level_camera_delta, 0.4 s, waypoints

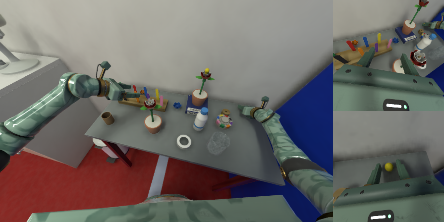R 524 559 510, 8 54 84, 99 2 -10, 41. L -162 343 416, 62 56 55, 66 0 -75, 73. Base. Camera 584, 0 76 65, 100 0 0

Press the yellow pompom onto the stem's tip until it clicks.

R500500500500500500468 L499499499501500500500 B500500500
